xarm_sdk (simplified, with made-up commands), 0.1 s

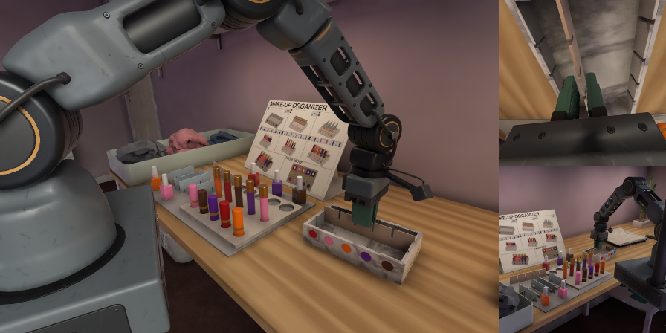R 593 9 62, 1 0 -100, -92 -39 -1, 14. Base. Camera 196 -352 358, 34 88 -33, 93 -38 -5
arm.set_servo_cartesian([593.3, 8.7, 61.7, -179.6, 0.1, -67.3])
arm.set_gripper_position(127)
base.move(0.0, 0.0, 0.0)

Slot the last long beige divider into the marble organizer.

arm.set_servo_cartesian([589.9, 20.3, 79.6, -179.7, 0.1, -67.3])
